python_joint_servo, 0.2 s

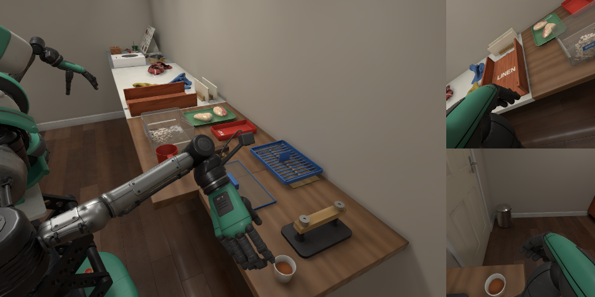R joints 90 98 -81 108 -138 97 -35, 405 -644 140, 47 -34 -81, -59 -81 0, 77, tips 15 1 125, 21 93 126, 4 93 126, -12 94 122, -28 95 107. L joints -12 62 59 135 79 -101 20, 345 392 202, 0 0 -100, -100 0 0, 96, tips 15 12 123, 21 -106 124, 4 -106 125, -13 -107 122, -28 -104 102. Torso joints 241. Base. Camera 132 -839 560, 55 64 -53, 76 -65 0
right.servo_j([1.571, 1.708, -1.422, 1.882, -2.404, 1.690, -0.618])
right.gripper.move(0.077)
right.move_thumb(0.015, 0.001, 0.125)
right.move_index(0.021, 0.093, 0.126)
right.move_middle(0.004, 0.093, 0.126)
right.move_ring(-0.012, 0.094, 0.122)
right.move_little(-0.028, 0.095, 0.107)
left.servo_j([-0.205, 1.077, 1.032, 2.358, 1.377, -1.756, 0.350])
left.gripper.move(0.096)
left.move_thumb(0.015, 0.012, 0.123)
left.move_index(0.021, -0.106, 0.124)
left.move_middle(0.004, -0.106, 0.125)
left.move_ring(-0.013, -0.107, 0.122)
left.move_little(-0.028, -0.104, 0.102)
torso.move(0.241)
base.move(0.000, 0.000, 0.000)

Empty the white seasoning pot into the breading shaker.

right.servo_j([1.560, 1.697, -1.432, 1.863, -2.410, 1.671, -0.609])
right.gripper.move(0.078)
right.move_index(0.021, 0.093, 0.125)
right.move_little(-0.027, 0.095, 0.107)
